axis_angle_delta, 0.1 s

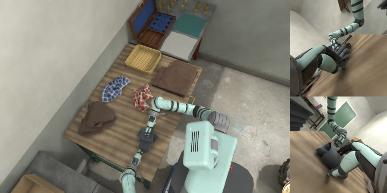R 439 -120 830, -1 45 -89, -1 89 45, 64, tips 13 1 104, 18 78 105, 3 77 105. L 424 33 816, 7 -56 -82, -11 82 -57, 6, tips 13 -31 104, 17 -49 105, 4 -49 105. Base. Camera 185 302 2148, 26 -43 -86, -89 -45 -5

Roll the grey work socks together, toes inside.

right position: 0.0 0.0 -0.1; gripper: 5.5; thumb: 0.0 0.5 0.0; index: 0.0 -0.5 0.0; middle: 0.0 -0.5 0.0
left position: 0.0 0.0 -0.1; gripper: 1.0; thumb: 0.1 0.4 0.1; index: 0.0 0.1 0.1; middle: 0.0 0.0 0.0
